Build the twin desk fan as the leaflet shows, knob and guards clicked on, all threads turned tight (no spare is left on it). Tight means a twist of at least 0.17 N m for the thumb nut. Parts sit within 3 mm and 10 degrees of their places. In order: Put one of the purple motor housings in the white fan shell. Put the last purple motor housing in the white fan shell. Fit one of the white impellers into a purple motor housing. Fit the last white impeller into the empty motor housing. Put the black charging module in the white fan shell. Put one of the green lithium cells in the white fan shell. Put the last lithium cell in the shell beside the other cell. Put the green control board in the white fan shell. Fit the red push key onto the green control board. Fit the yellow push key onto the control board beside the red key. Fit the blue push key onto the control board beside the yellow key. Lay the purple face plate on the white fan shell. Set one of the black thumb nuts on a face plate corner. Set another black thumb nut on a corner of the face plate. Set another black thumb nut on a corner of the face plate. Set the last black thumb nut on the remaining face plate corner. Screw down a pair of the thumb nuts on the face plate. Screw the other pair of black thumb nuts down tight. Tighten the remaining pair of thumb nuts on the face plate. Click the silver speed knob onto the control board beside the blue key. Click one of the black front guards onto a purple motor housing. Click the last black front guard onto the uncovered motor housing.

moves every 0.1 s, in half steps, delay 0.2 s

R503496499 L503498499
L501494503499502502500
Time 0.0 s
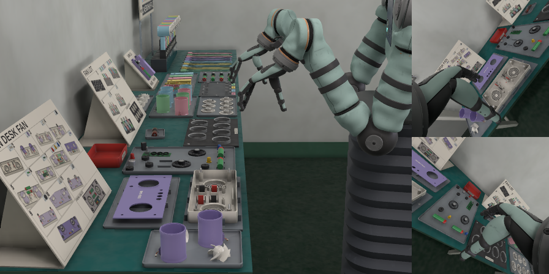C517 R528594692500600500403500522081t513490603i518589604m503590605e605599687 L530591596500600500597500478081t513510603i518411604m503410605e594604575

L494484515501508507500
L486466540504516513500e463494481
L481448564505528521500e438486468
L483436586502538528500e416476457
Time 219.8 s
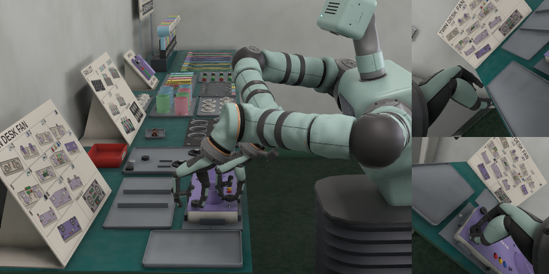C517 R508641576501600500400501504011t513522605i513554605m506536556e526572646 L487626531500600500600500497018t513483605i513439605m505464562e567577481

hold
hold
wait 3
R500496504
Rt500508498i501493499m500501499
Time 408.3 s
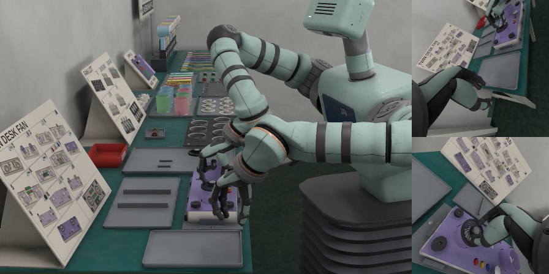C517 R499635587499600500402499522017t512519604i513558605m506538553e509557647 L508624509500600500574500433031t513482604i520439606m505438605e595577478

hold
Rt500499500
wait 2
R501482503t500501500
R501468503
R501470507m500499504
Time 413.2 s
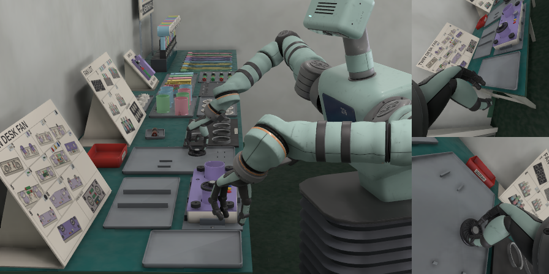C517 R487653706500600500402500522018t512518604i513561605m505536562e565573739 L507624510500600500574500433031t513482604i520439606m505438605e595577478

Rt500502500i500497500
Rt500504500i500495500
Rt500504500i500494500
Rt500504500i500494500
Rt500504500i500494500
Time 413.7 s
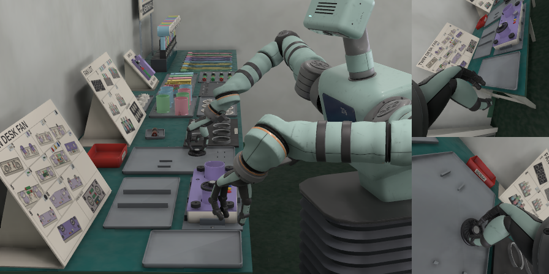C517 R487653706500600500402500522014t512521604i513557606m505536562e564573739 L508624510500600500574500433031t513482604i520439606m505438605e595577478

Rt500499500i500497500
Rt501503499i501495498
Rt501508498i501491497m500500497
Ri501493498
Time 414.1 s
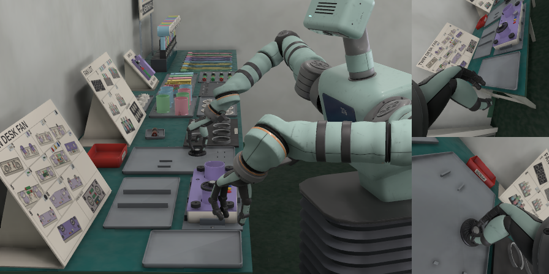C517 R487653706500600500402500522010t512522605i513554606m505536562e564573739 L508624510500600500574500433031t513482604i520439606m505438605e595577478

Rt501509498i501493498
Rm500500497
hold
Rm500500497
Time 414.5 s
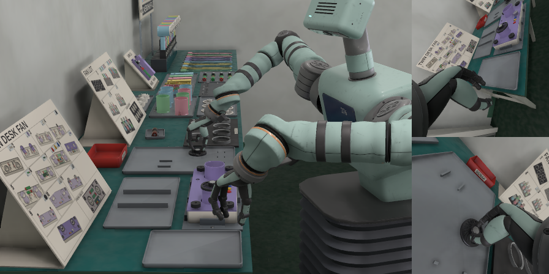C517 R487653706500600500402500522009t513523604i513553605m505536559e564573739 L508624510500600500574500433031t513482604i520439606m505438605e595577478

R502494501
R502482501m500500497
R503464499
R504440488500502500500
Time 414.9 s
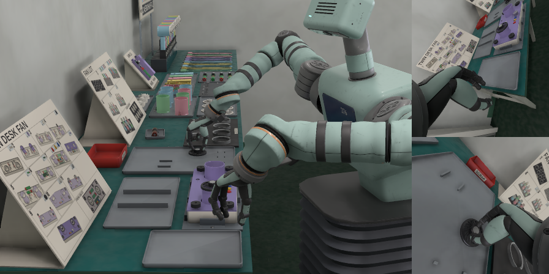C517 R487652706500600500402500522009t513523604i513553605m505536556e564573739 L507624510500600500574500433031t513482604i520439606m505438605e595577478

R506420471500504500500m500501498
R512416441500508500500
R519424411500510500500
R522448392500514500500
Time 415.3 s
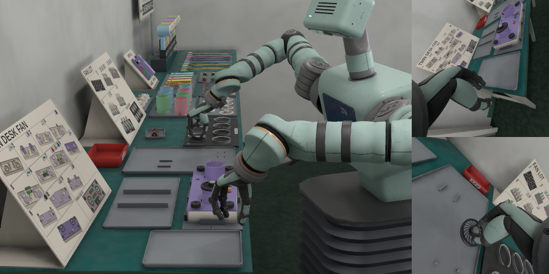C517 R488636699500600500403500525010t513523604i513553605m505537553e568573739 L508624510500600499574500433031t513482604i520439606m505438605e595577478

R522472387500514500500
R515488413498510499500
R509496446498506499500e441466465
R510498463500504500500e455446461
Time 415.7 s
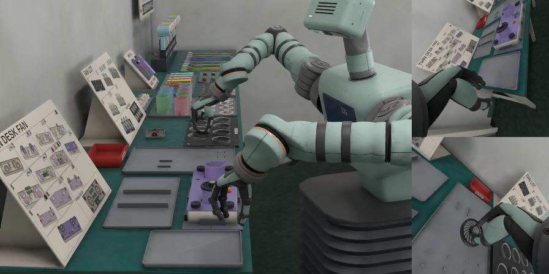C517 R492629679500600500406500533010t513523604i513553605m505538553e554569736 L507624510500600499574500433031t513482604i520439606m505438605e595577478

R511494465502506501500e457424449
R509492469502506501500e463424445
R506496467500504500500e465438446
R507496456500506500500e457434426
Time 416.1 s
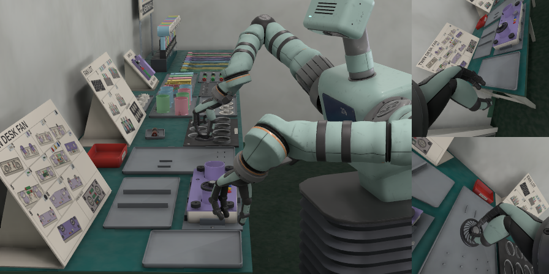C517 R493629670499600500407499537010t513523604i513553605m505538553e543559728 L508624510500600499574500433031t513482604i520439606m505438605e595577478

R516496425500510500500e438422385
R522496395500514500500e417450368
R525498380498514499500e416488370
R523500384496514498500e433498376
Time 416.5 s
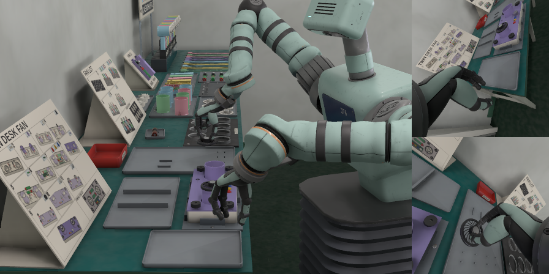C517 R495629657499600501410499543010t513523604i513553605m505538553e533544710 L508624510500600499574499433031t513482604i520439606m505438605e595577478

R520502400496512498500e455500387
R518504421498510499500e468506409
R513512453498506499500
R506518480
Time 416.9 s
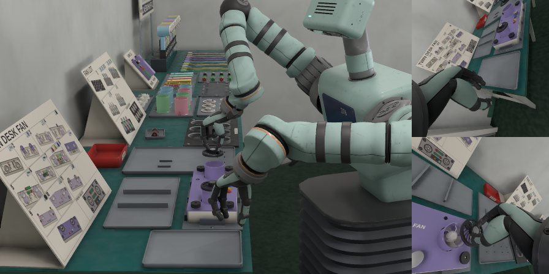C517 R500630631499600501415499553010t513523604i513553605m505538553e517541677 L508624509500600500574500433031t513482604i520439606m505438605e595577478

R502512496
hold
hold
R502496501
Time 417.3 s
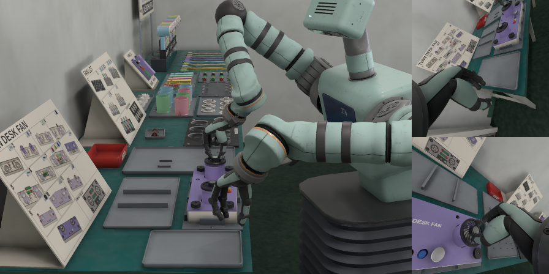C517 R501633628500600500416500554010t513523604i513553605m505538553e515543673 L508624510500600500574500433031t513482604i520439606m505438605e595577478

hold
hold
hold
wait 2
R502496505
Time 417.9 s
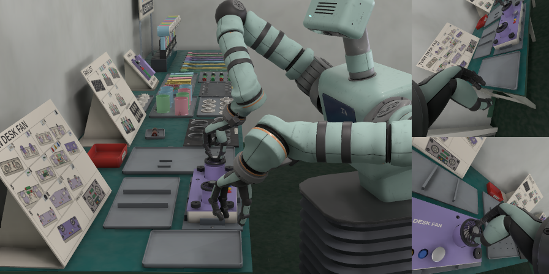C517 R501633628500600500416500554010t513523604i513553605m505538553e515543674 L508624509500600500574500433031t513482604i520439606m505438605e595577478

hold
R503498504
hold
hold
R501500503
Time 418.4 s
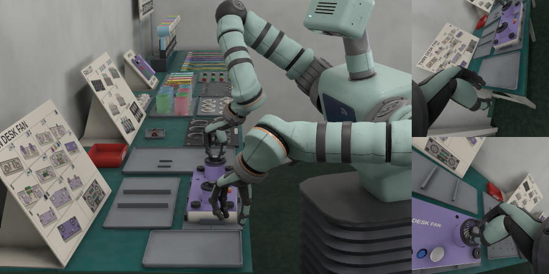C517 R501633629500600500416500554010t513523604i513553605m505538553e515543674 L508624509500600500574500433031t513482604i520439606m505438605e595577478

R498502504t500510497i502491497
R498506504t500511497i502490497
R501512503
R501516503
R501514503
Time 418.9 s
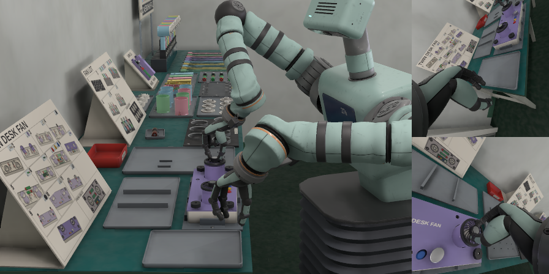C517 R500634629500600500416500554009t512523604i513553605m505538553e514544673 L508624509500600500574500433031t513482604i520439606m505438605e595577478

R501516503
R500516504
hold
hold
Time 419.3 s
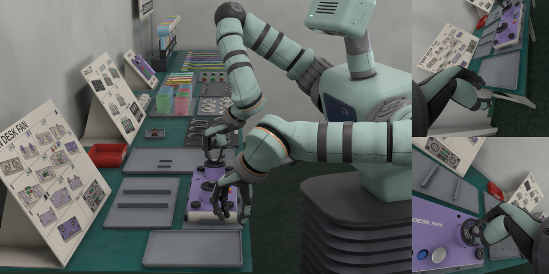C517 R500635629499600500416499554009t512524604i513553605m505538553e513545673 L508624509500600500574500433031t513482604i520439606m505438605e595577478

R502512505
R503508504
R503500504
R503492504
R503488504
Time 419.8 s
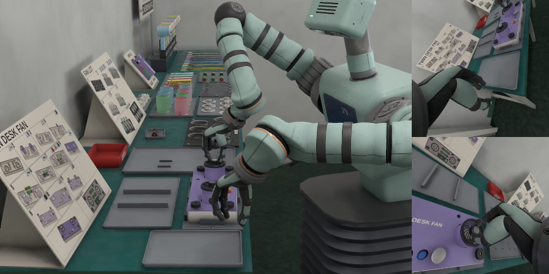C517 R500635629499600500416499554009t512523604i513552605m505538553e514545673 L508624509500600500574500433031t513482604i520439606m505438605e594577478

R503486504
Rt502510498i501489497
hold
hold
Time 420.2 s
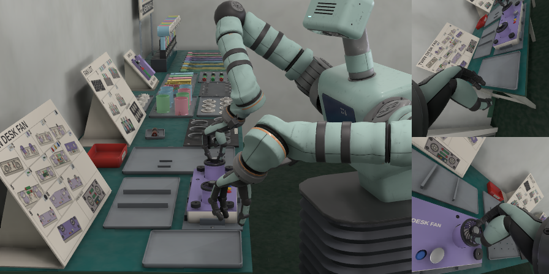C517 R500633629500600500416500554009t512523604i513553605m505538553e515543674 L508624510500600500574500433031t513482604i520439606m505438605e595577478

hold
hold
hold
R502500501
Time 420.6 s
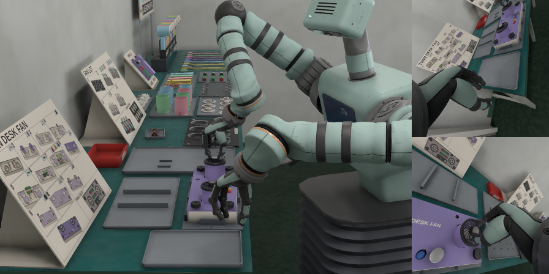C517 R500633629500600500416500554009t512523604i513553605m506537553e515543674 L508624509500600500574500433031t513482604i520439606m505438605e595577478

R502504501
R501506503
R501504503t500508498i501492497
Rt500503499i500497499
Rt500499500i500501500
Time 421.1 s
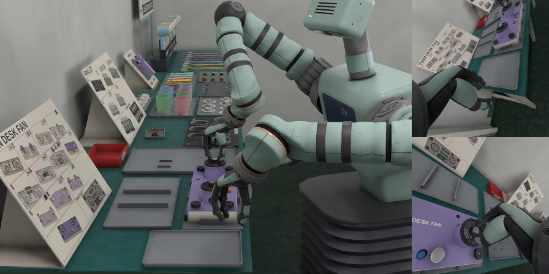C517 R500635629500600500416500554009t512523604i513553605m506537553e514544673 L508624509500600500574500433031t513482604i520439606m505438605e595577478

Rt500499500i500501500
Rt500498500i500502500
Rt500498500i500502500
Rt500496500i500504500
Rt500497500i500504500m500500502
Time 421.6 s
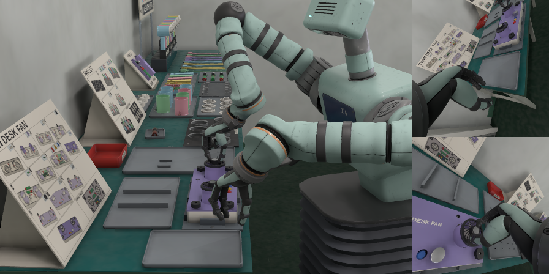C517 R500635629500600500416500554013t512521604i513555605m506537553e514544673 L508624509500600500574500433031t513482604i520439606m505438605e595577478

Rt501499500m500499505
Rm500500505
Ri500501500m500500505
Rm500500505
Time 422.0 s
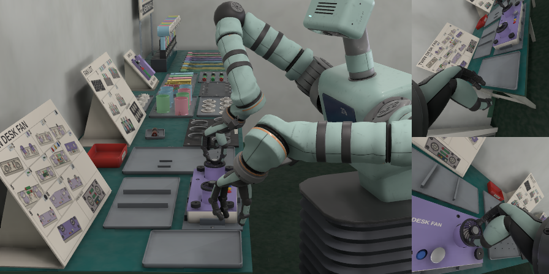C517 R500635629500600500416500554017t512518604i513559605m506537556e514544673 L508624509500600500574500433031t513482604i520439606m505438605e595577478

Rm500499503
Rm500500502
Rm500500502
R501496503
R501480503
R500462504
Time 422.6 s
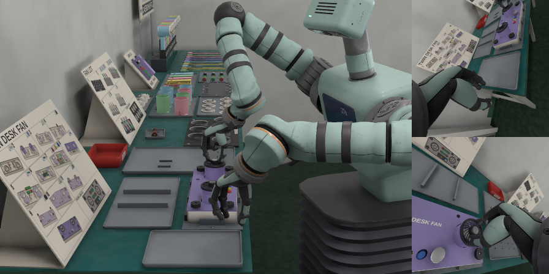C517 R500635629500600500416500554017t513519604i513560605m506536562e514544673 L508624509500600500574500433031t513482604i520439606m505438605e595577478

R495440518500494500500
R488428537500486500500
R474446568500476500500
R462472595500464500500e546534647
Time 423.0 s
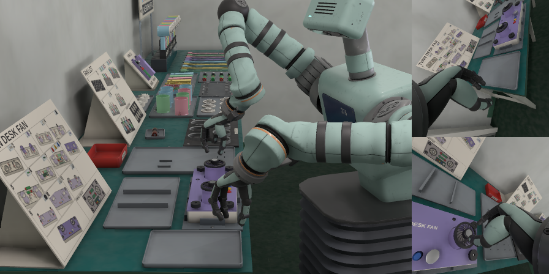C517 R499625631500600500414500551017t513519604i513560605m506536563e521538684 L508624509500600500574500433031t513482604i520439606m505438605e595577478

R454492611500456500500e554578671
R451502619500454500500e573604665
R450508620502454501500e590608640
R452512619501454503500
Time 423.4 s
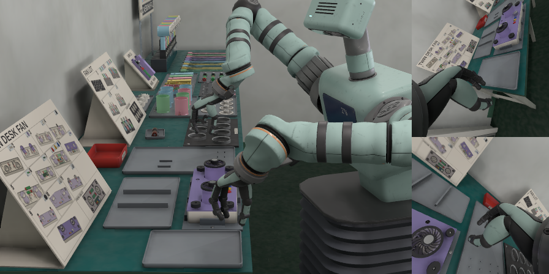C517 R492620649501600499404501529017t513519604i513560605m506536563e530546710 L508624510500600500574500433031t513482604i520439606m505438605e595577478

R454514616501456503500
R457514606502460501500
R468512580502470501500
R481508551501480503500
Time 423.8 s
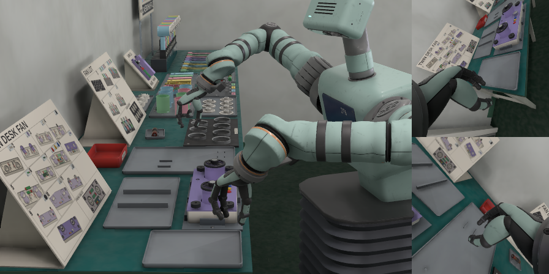C517 R480623678500600499400500491017t513519604i513560605m506536563e554570736 L508624510500600500574500433031t513482604i520439606m505438605e595577478

R493504523
R499498506
hold
hold
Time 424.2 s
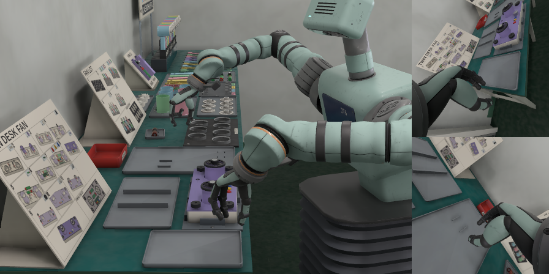C517 R476625687500600500402500478017t513519604i513560605m506536563e558573738 L507624510500600500574500433031t513482604i520439606m505438605e595577478

hold
hold
R503498499
R502498496
hold
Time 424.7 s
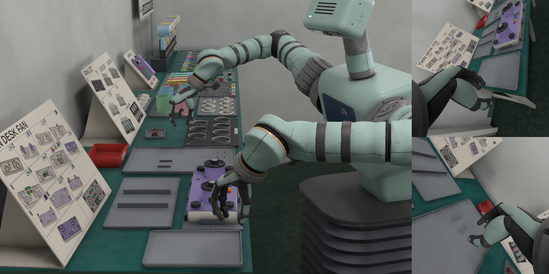C517 R476625687500600500402500479017t513519604i513560605m506536563e557573738 L508624510500600500574500433031t513482604i520439606m505438605e595577478

R503496499
hold
hold
hold
